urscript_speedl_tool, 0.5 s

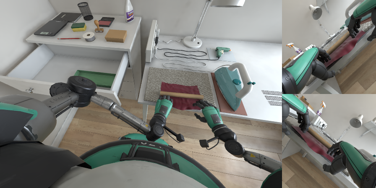R 303 520 182, -7 84 54, -10 -54 84, 42, tips 15 19 124, 21 75 126, 4 77 126, -13 75 122, -27 77 109. L 137 518 210, 20 87 46, -38 50 -78, 40, tips 15 -19 124, 21 -74 125, 4 -75 126, -12 -75 122, -27 -77 109. Base. Camera 533, -2 87 49, 100 2 0

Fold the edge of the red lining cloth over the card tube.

speedl(in_tool([0.003, 0.005, 0.000, -0.32, -0.01, -0.01]), a=5) # right
rq_move(168) # right
set_thumb([0.000, 0.014, 0.000]) # right
set_index([0.000, -0.003, -0.002]) # right
set_middle([0.000, 0.005, 0.000]) # right
set_ring([0.000, -0.021, 0.000]) # right
set_little([0.000, -0.018, 0.000]) # right
speedl(in_tool([0.002, -0.007, 0.000, 0.20, -0.01, 0.00]), a=5) # left
rq_move(180) # left
set_thumb([0.000, -0.015, 0.000]) # left
set_index([0.000, 0.014, 0.000]) # left
set_middle([-0.001, -0.003, 0.001]) # left
set_ring([0.000, 0.017, 0.000]) # left
set_little([0.000, 0.018, 0.000]) # left
set_base([0.000, 0.000, 0.000])
